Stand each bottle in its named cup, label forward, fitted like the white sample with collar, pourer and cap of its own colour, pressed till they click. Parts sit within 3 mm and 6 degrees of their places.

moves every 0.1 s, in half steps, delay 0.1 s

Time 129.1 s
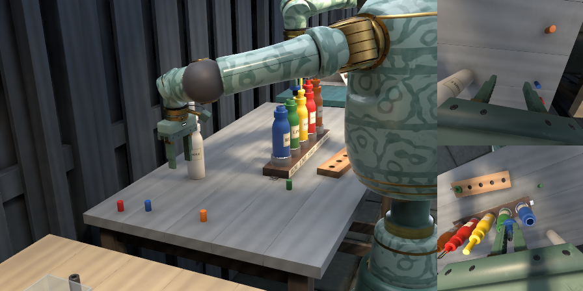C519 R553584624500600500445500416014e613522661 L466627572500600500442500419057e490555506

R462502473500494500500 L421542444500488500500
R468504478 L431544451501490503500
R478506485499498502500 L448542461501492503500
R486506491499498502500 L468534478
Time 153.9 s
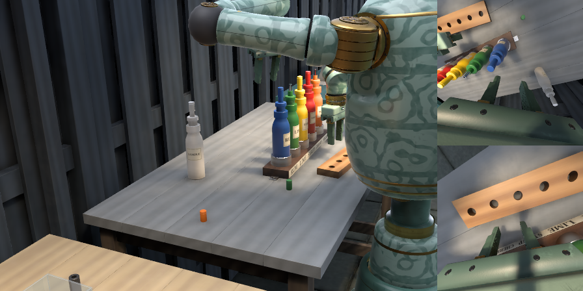C519 R590639644500600500434500425042e648552676 L528580609491598519412501453042e493529542

R466496414499486502500 L446562416493480496500e479542410
R467496413499484502500 L446568418493482496500e486550411
R466496414500484500500 L446568418493482496500
R465498416498484499500 L446568418493482496500
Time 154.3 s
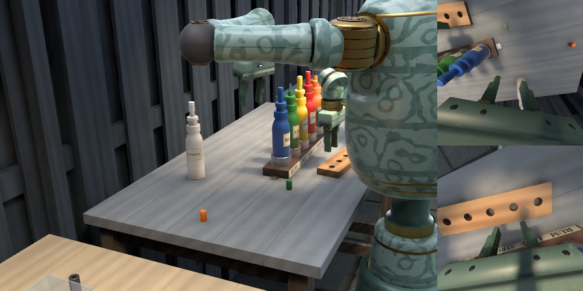C519 R582639626500600500443500418042e633555672 L517593591491599513419501441042e489537522

R463498417498484499500 L447568421495482497500
R460498418500486500500 L447568421495482497500
R457496419499486502500 L448566419494482495500
R451496423499484502500 L448566419495482496500
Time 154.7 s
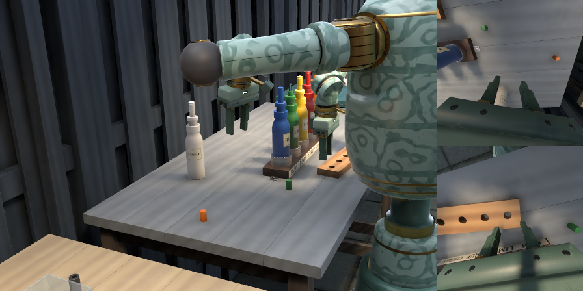C519 R573638607500600500453500412042e612558661 L505609572494600507429501429042e491546498

R447498425500484500500e434514443 L447566421495482496500
R443498430500484500500 L447566421495482496500
R437496434499484502500 L447566421495482496500
R431496442499484502500 L449566422495482496500
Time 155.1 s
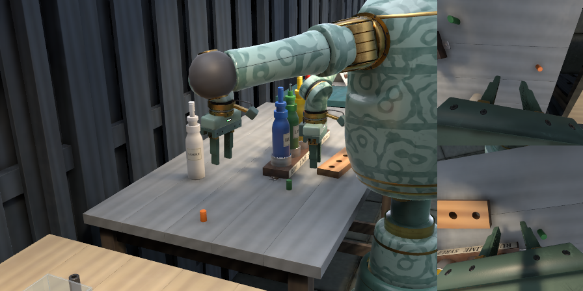C519 R562638593501600500462500407042e602560651 L495621557496600504438501422042e495548487

R426498451499486502500 L450566424495482496500
R431502464499488502500 L454564431497484496500
R443508476499490502500 L460560440497486496500
R462514486499492502500 L475548461
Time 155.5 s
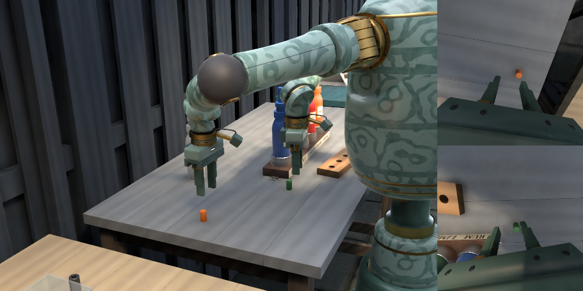C519 R548638584501600500472500404042e591560638 L485635542500600501448501415042e499548479

R481514493 L489534481500496500500
R494508499 L498518495
R499502502502500501500
hold
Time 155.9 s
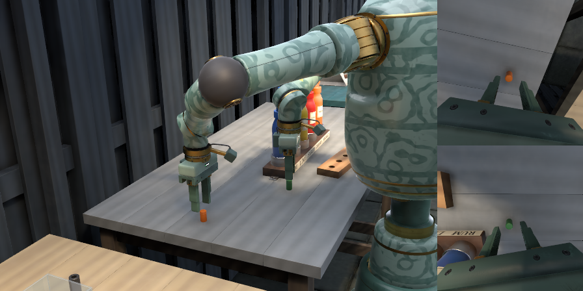C519 R544641583500600500474500403042e589561633 L482642538500600500450501413042e500550478

hold
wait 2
R501500503 L502498501
L504498502
R502500501
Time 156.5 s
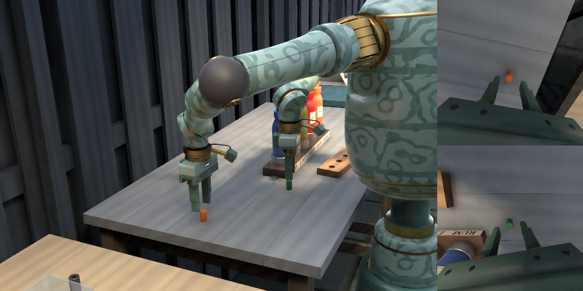C519 R544641583500600500474500403042e589561633 L483642538500600500450501413042e500550478

hold
L500500500
R502500501
R500506500 L502506501
R499516502 L504516500
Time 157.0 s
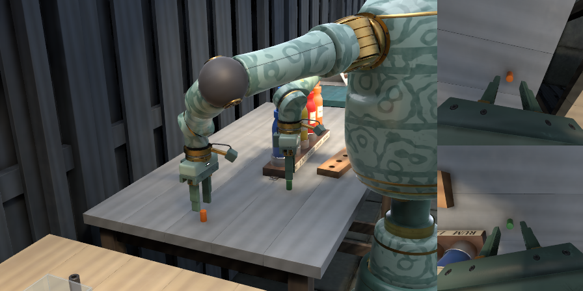C519 R544641583500600500474500403042e589561633 L483642538500600500450501413042e500550478

R497528501e505526494 L504526500
R497536501 L502532501
R498534499 L502532501
R500526500 L500524500
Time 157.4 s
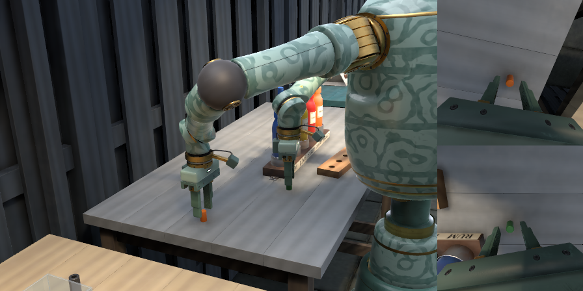C519 R543647583501600500474500403042e590566631 L483648538500600500450500413042e498552481

R501514498 L502514501
hold
hold
hold
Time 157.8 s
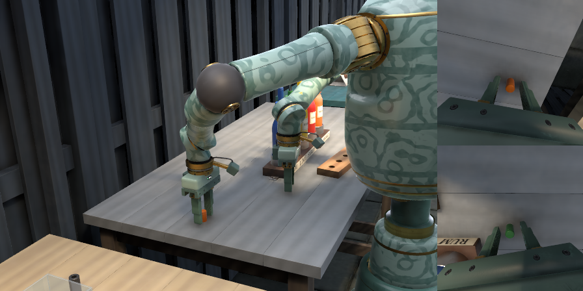C519 R543650583500600500474500403042e590568630 L483651538500600500450500413042e498553481

R502500501500500500460 L500498500500500500460
R502500501500500500460 L500500500500500500460
R500500500500500500460 L500500500500500500476
hold
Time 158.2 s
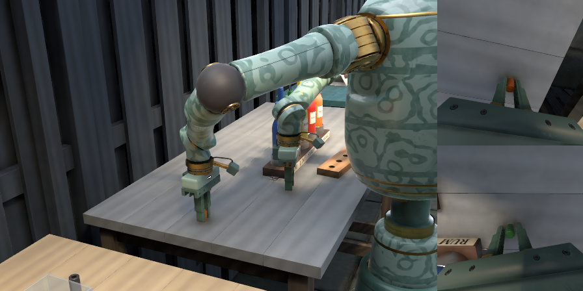C519 R543650583500600500474500403016e590568631 L483650538500600500450500413016e498553481

hold
hold
R502492501 L501494498
R502482501 L501484498
R504462502 L501468503
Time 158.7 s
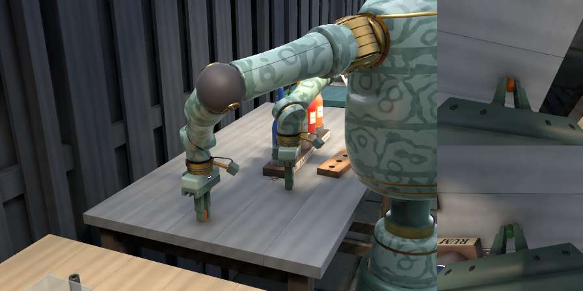C519 R543650583500600500474500403016e590567631 L483650538500600500450500413016e498553481

R506440505 L505448509
R514418513500502500500 L511432523500502500500
R524404523500504500500 L518424545498504499500
R533398532500506500500e520438554 L526420561498506499500
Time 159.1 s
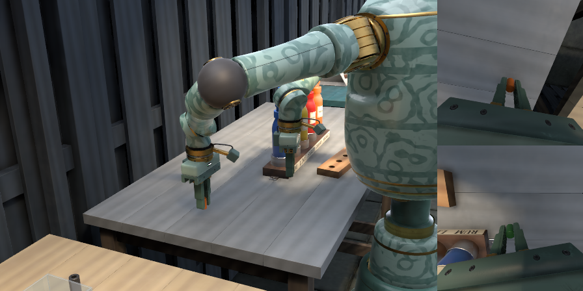C519 R544638584500600500474500404016e590559636 L484640540500600501450501414016e499550479

R536398540499508497500 L528420569500508500500e481488535
R535400546499508497500 L528422569500508500500
R532402553501508498500 L528420571500506500500
R525406563501508498500 L528422569498506499500
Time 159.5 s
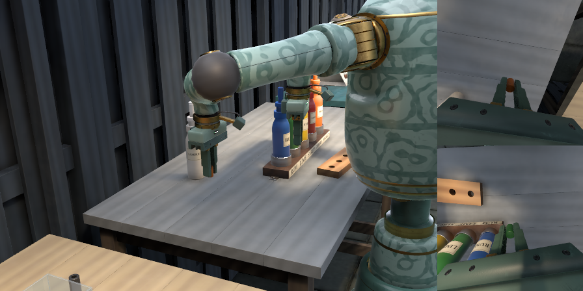C519 R551616592499600500469499405016e595546647 L489624554500600501446500416016e496548485

R512408571501510498500 L530422570498508499500
R499410575501510498500 L530422570500508500500
R490412575501510498500e539446526 L528422569500506500500
R486414578501512498500e536454522 L527422569501506498500
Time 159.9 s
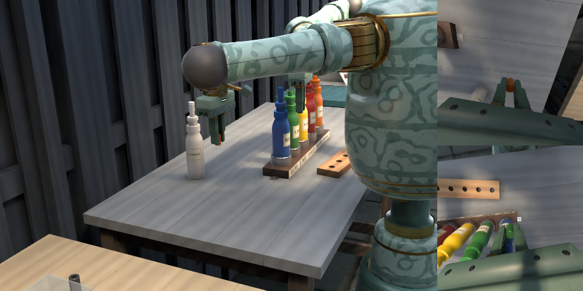C519 R554597606499600500463500407016e605532657 L495607569500600500441500419016e491545497

R487418582501512498500e537452516 L528422569501508498500
R490438589500512500500 L527424567500508500500
R497466592500512500500 L526430561500506500500
R503492580502512501500 L520444550500504500500
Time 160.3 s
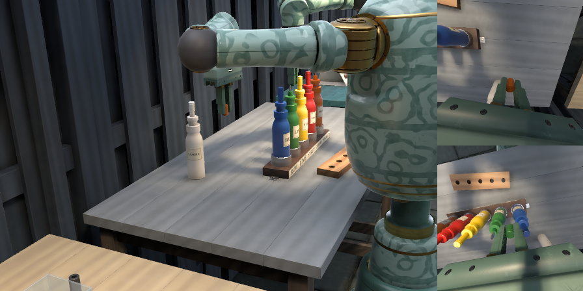C519 R552581623500600499455500410016e613523661 L500591584500600500437500422016e489537512

R504510551 L516462532
R501514525 L507480517
R501508507501502498500 L502492505
hold
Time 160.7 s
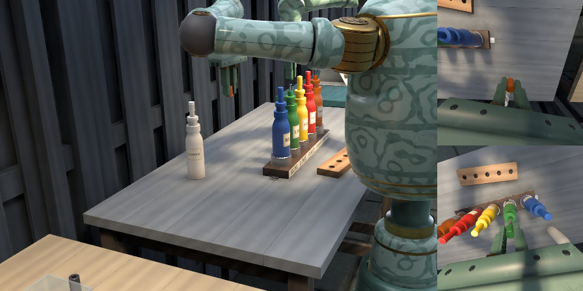C519 R552581635500600500451500413016e618523664 L504582592500600500436500423016e489532521

R501500498500500500500
hold
hold
L501500498
hold
R501500498 L501500498
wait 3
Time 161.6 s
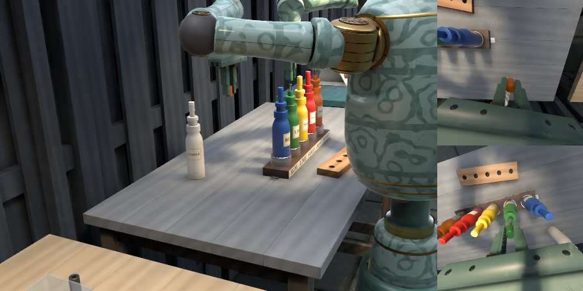C519 R552582635500600500450500413016e618523664 L503582592500600500436500423016e489532521

R501502498
R501508498
R501514498
R501516498
R500518500
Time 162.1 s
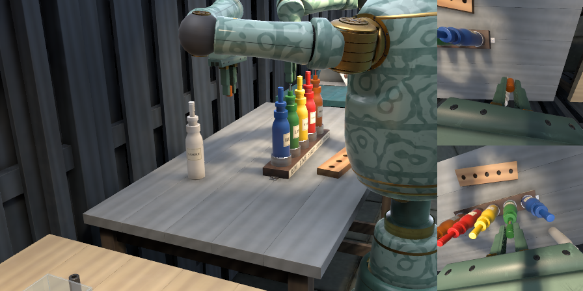C519 R552584635500600500450500413016e618524664 L503582591500600500436500423016e489532521

R500520500
R501522498
R501522498
R501522498
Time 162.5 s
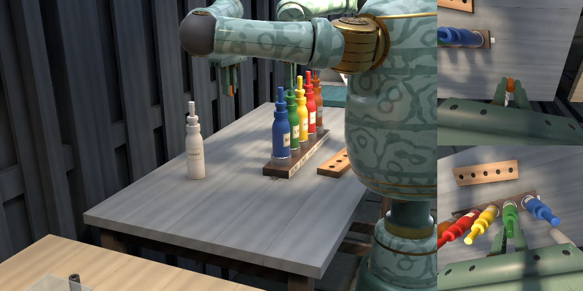C519 R552588635500600500450500413016e617527665 L503582592500600500436500423016e489532521

R500522500
R502518501
hold
R500510500
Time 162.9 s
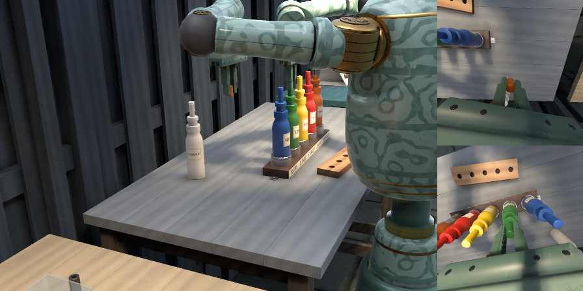C519 R552590635500600500450500413016e617528665 L504582591500600500436500423016e489532521

R500504500
hold
hold
R500500500
hold
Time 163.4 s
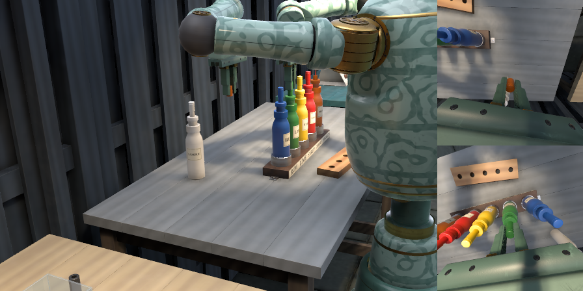C519 R552590635500600500450500413016e617528665 L504582591500600500436500423016e489532521

hold
hold
R501500498500500500516
hold
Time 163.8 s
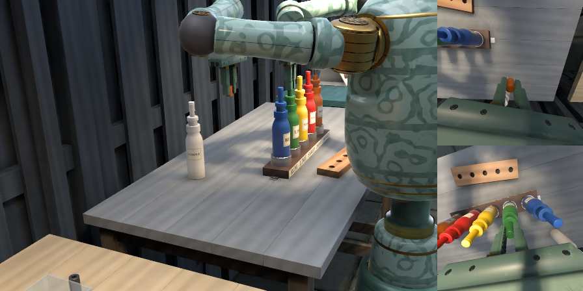C519 R552590635500600500450500413018e617528665 L504582591500600500436500423016e489532521

hold
hold
R502498501
R502490501 L501496498
R502482501 L501490498
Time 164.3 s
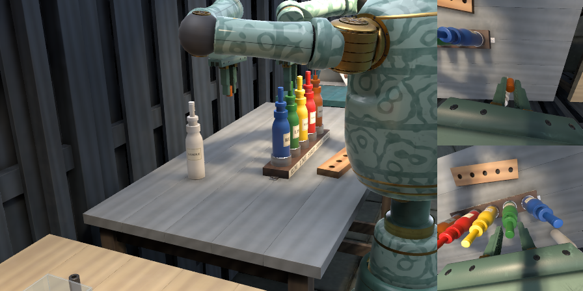C519 R552590635500600500450500413032e617528665 L503582591500600500436500423016e489532521

R501460498 L500478500
R501440498 L500468500
R501442498 L503470499500502500500
R500456500 L503478499
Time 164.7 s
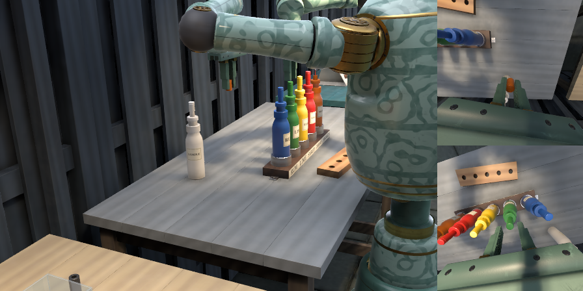C519 R552580635500600500450500413032e618523664 L503577592500600500436500423016e489530521

R500476500 L500488500
hold
hold
hold
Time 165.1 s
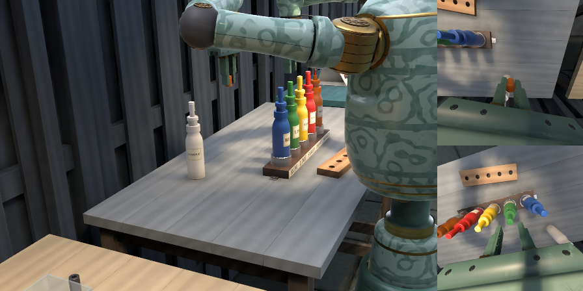C519 R552576635500600500450500413032e618520663 L503575592500600500436500424016e489528521

B500498499
B502492495
B505482489
B508471483
B510461477
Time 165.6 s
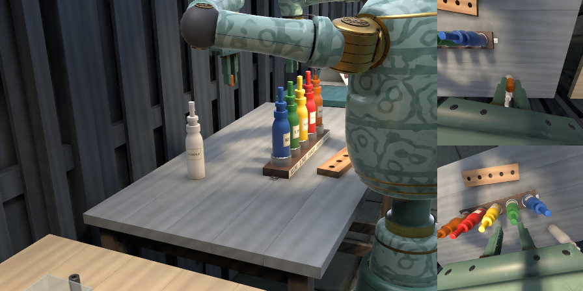C519 R555576638501600500449500414032e622520666 L506575595500600501434501425016e491528526

B511452471
B513445466
R504498500 B514439463
L504498502 B515435461
